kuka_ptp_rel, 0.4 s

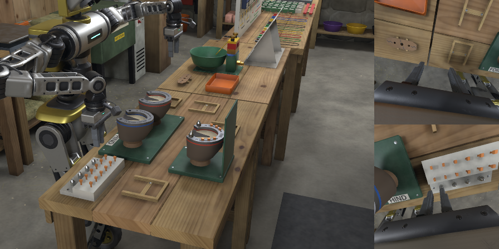R joints 62 91 -77 141 -101 80 53, 257 -314 957, 0 0 -100, -5 -100 0, 17. L joints 134 95 -120 125 -85 103 28, 299 390 1063, 0 0 -100, -7 -100 0, 60. Torso joints 467. Base. Camera 864 -1457 1653, -23 87 -44, 96 27 2

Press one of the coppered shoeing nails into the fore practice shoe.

R: PTP_REL {A1 -0.75, A2 -2.46, A3 -0.34, A4 -2.71, A5 -1.16, A6 -0.37, A7 -0.24}
L: PTP_REL {A1 0.04, A2 0.10, A3 0.07, A4 0.11, A5 0.00, A6 0.09, A7 0.02}
